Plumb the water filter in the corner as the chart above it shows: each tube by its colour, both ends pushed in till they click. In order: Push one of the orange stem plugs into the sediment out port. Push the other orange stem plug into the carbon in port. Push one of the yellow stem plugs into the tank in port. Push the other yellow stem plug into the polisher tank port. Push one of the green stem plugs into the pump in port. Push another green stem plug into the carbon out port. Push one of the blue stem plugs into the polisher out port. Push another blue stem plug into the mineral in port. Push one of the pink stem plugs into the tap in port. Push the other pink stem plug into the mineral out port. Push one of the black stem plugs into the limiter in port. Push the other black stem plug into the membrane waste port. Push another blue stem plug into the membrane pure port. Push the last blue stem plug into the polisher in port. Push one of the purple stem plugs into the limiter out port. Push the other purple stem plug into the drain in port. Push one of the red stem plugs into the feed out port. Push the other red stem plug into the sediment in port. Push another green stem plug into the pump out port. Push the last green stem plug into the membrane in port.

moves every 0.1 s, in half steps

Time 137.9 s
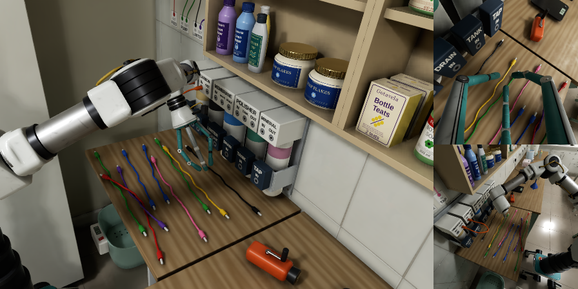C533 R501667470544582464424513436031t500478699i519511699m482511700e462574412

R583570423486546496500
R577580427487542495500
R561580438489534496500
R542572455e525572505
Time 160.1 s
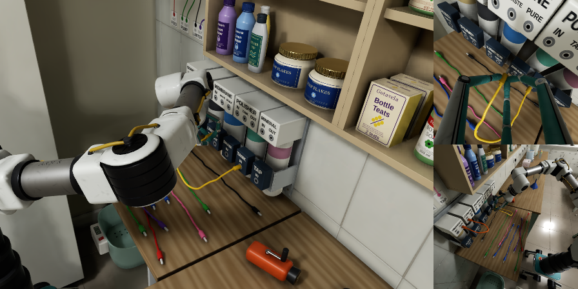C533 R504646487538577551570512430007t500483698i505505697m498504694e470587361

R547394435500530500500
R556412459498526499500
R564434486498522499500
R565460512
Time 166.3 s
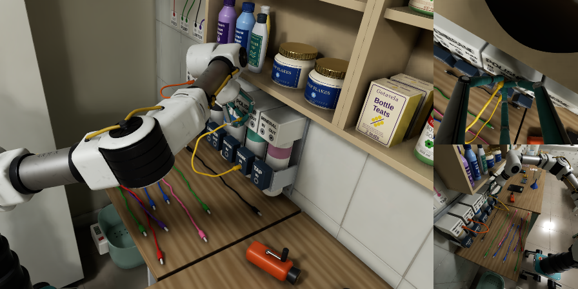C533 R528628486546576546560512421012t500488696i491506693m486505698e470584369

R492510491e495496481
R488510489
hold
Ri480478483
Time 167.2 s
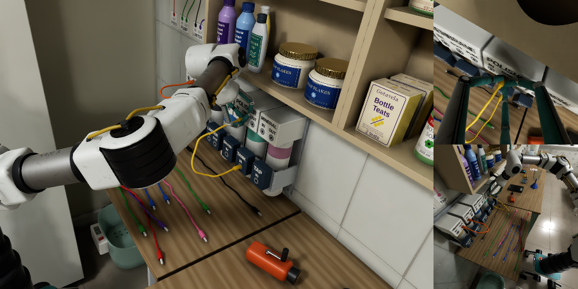C533 R528628486546576546560512421010t500488696i493506693m488505698e469582367

R494498499t500501500i499500500m500500501
R492496498t500499500i501501500m499500500
R489494496t500499500i501501500m499500499
R477480487t500499500i502501500m499500499
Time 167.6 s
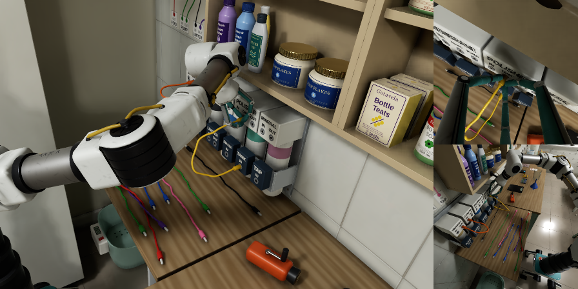C533 R527628485545577545560512421014t500486696i495507694m485507699e469582368

R462466478t500498499i502501500m499501499
R434454467497492501500i502501500m499501499
R409458462495482501500t500496501i510502502m498502500
R398490485494474503500t500496503i517503504m498502501
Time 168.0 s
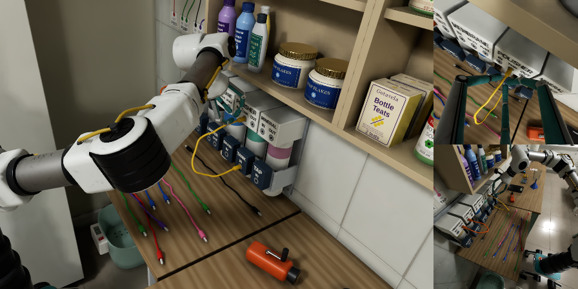C533 R517622481543577546564511424018t500482696i503509695m483509698e467580362

R396530516491466504500t500497503i516502504m498502501e503512488
R401562547490462506500t500498502i511501503e510514515
R405578565490460506500i506500502e518524533
R407582569491458504500e521530540
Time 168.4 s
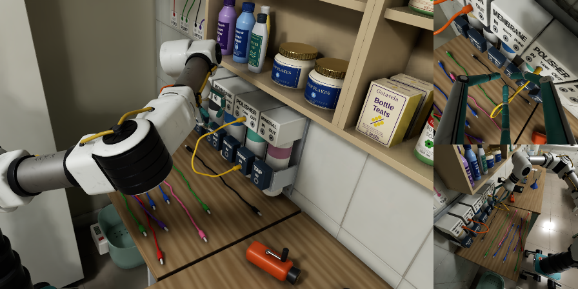C533 R501631488531581550577509437028t500479699i517510699m482510699e468581363

R409584570493456505500t500499500e523538544
R409584570495454504500e522540545
R409586570495452504500
R409586570498450503500
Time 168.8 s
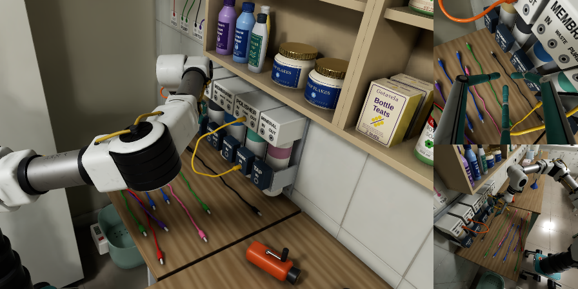C533 R486645499517583553590508458029t500478699i518510699m482510699e471586371

R409586570498450503500
R411586571501450503500
R411586571502450504500
R411586571505450503500e516566565
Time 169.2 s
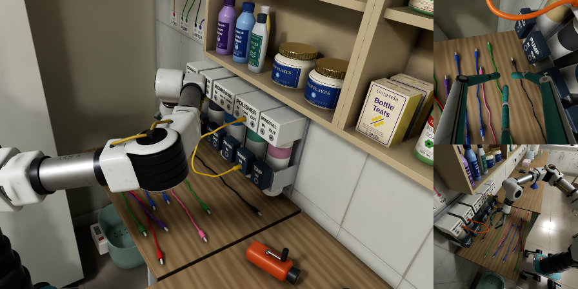C533 R472659510501584555598510484029t500478699i518510699m482510699e475595380

R411586571505452503500
R409586570506454501500
R408586572508456502500
R410588573509456501500
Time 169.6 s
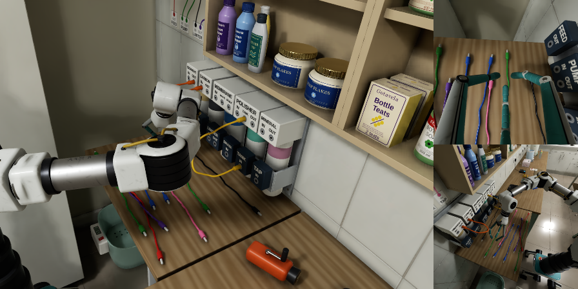C533 R457673522485582555599511510029t500478699i518510699m482510699e476605392

R418584578511458502500
R446574589511460502500
R477556600511464502500
R507536592509474501500
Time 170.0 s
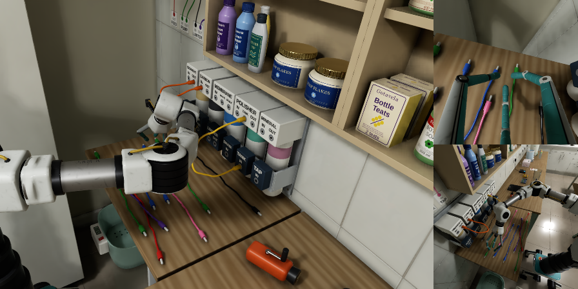C533 R449684536473579555594511531029t500478699i518510699m482510699e475619405

R520518574506484501500
R520506546
R513500526
hold
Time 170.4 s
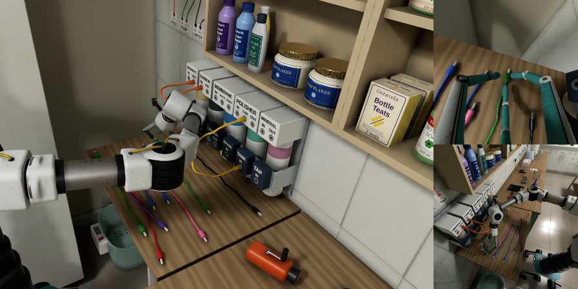C533 R452686543469578555593511536029t500478699i518510699m482510699e473625414

R501498505
hold
hold
hold
R498512508e496504507
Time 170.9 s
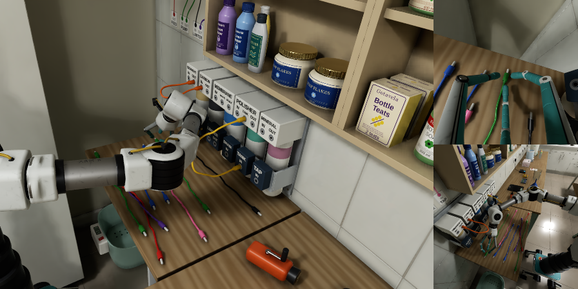C533 R452686544470578555593511536029t500478699i518510699m482510699e472625415

R499526518
R499540525500502500500
R498548527
R500546521
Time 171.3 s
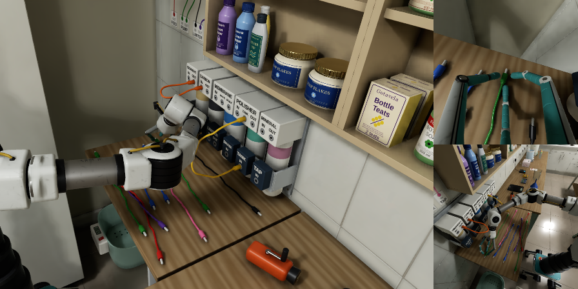C533 R452692548470578555593511535029t500478699i518510699m483510699e471627418

R497542512501502498500t500502500i499499500m502500500
R497534505t500503499i495497498m501499500
R498530503t500511497i486492495m506496499
Rt500522492i473485488m514489494
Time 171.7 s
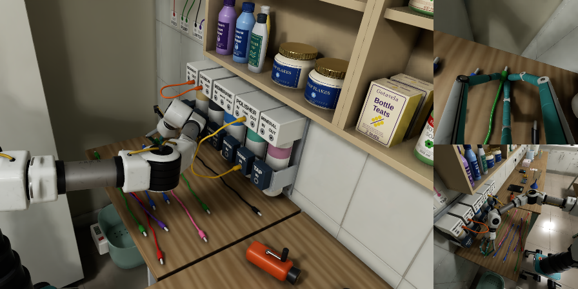C533 R453695548471577556593510535010t500482698i508505696m499505693e470630419

R495518504t500533487i464479481m525482486
Rt500532486i467481481m525481485
Rt500532487i467481481m526480485
hold
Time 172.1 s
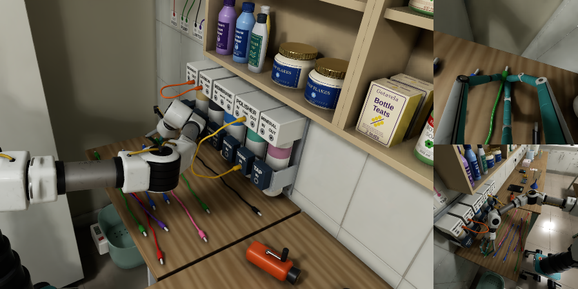C533 R452695549470577556593511535007t500484697i507504696m500505693e470630420

hold
R496490502499502497500
R495468501500506496500
R487448506503514490500
R478430510507522488500t500528489i470482483m521481487
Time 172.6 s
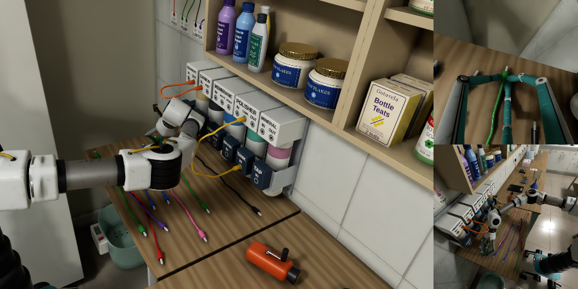C533 R452693549473578557594509532007t500484697i507505696m500506693e470628419

R465428517507530483500t500521493i478487489m513486493
R455434530507536481500
R447438541507540476500t500523492i476485488m516485491e466362554
R442444545507542476500t500526490i472483485m521482488e444348574
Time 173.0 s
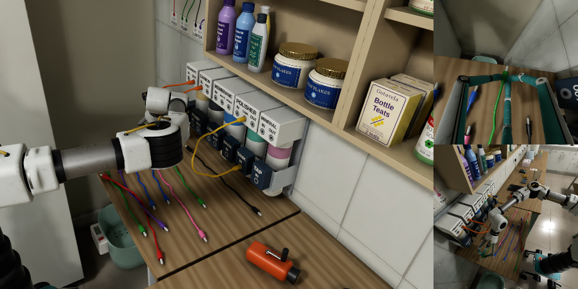C533 R448682554491577563599499515008t500484697i507505696m500506694e470611422

R443448543505544475500t500529488i468481481m524480485e426354584
R450454538505544475500t500531488i467480480m526479484
R461460528503546474500t500531487m525479484
R473466519502546473500
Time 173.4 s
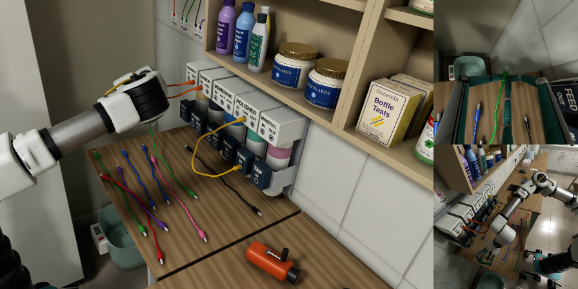C533 R442675560517575564599485492007t500485697i507505696m500506693e457589435

R484470507500546472500
R495474497499546474500
R505480487497546473500
R514484476494546474500
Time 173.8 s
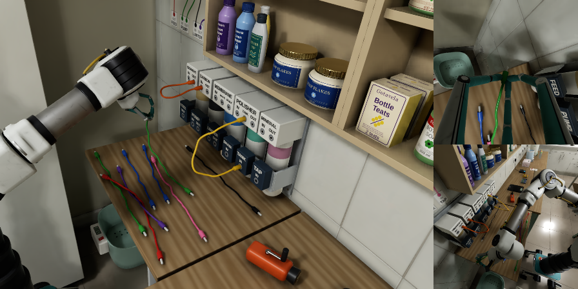C533 R442671560542571557591472469007t500485697i507505696m500506693e444579445

R522490466493546473500t500527489i470482483m521481487
R531494458492546474500t500521493i478486489m514486493
R536496454492546474500e457514542
R540496451489546475500t500521493e469526538
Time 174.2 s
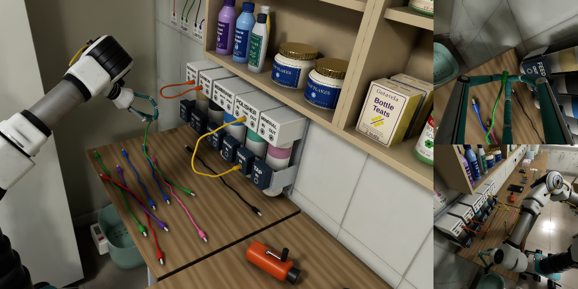C533 R448669553563566541576459449008t500484697i507505697m500507694e434577453

R541500450486544476500e486548536
R543498449485544478500e494558534
R544500447484544479500e500566532
R550498446484546479500e493556528
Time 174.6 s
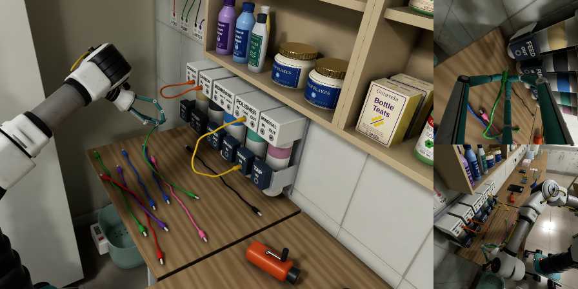C533 R456669544578560519556446437008t500484698i507505697m500507694e433584458

R554498450481544480500e482550531
R558498460481542480500
R562500480484536484500
R564498498486530488500
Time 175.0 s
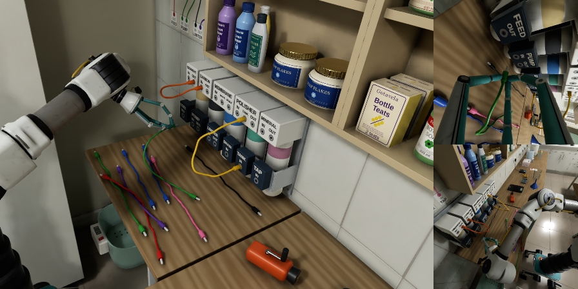C533 R466669535585552495535436432008t500484698i507505697m500507694e429592462

R562498513491520492500e483556525
R554496522e495554516
R540498518
R524498514
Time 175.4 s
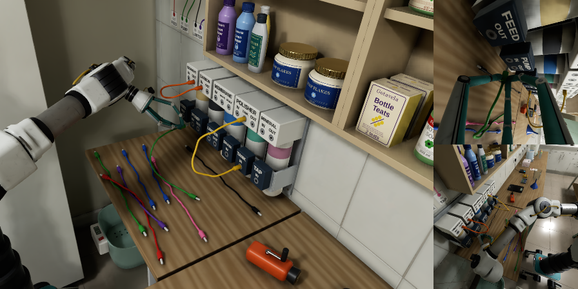C533 R475669537586549485527432432008t500484698i507505697m500507694e428600466

R510498506
hold
hold
hold
hold
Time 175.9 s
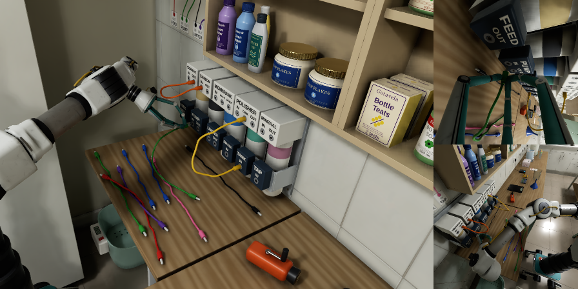C533 R477669538586549485527432432008t500484698i507505697m500507694e428601466

hold
hold
R499496497
hold
hold
R499498497
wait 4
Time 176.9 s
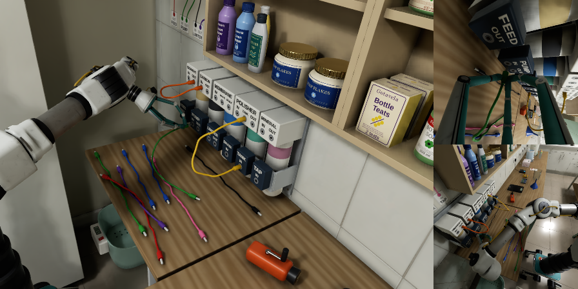C533 R477669538586549485527432432008t500484698i507505697m500507694e428600466

R501498503
R506500506
R508500509
R513498510
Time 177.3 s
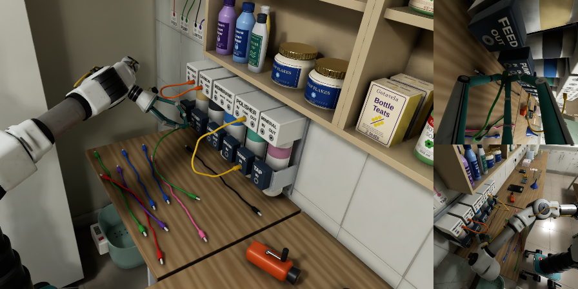C533 R478669539586549485527432432008t500484698i507505697m500507694e427601466

R511498509
R512496507
R507498504
hold
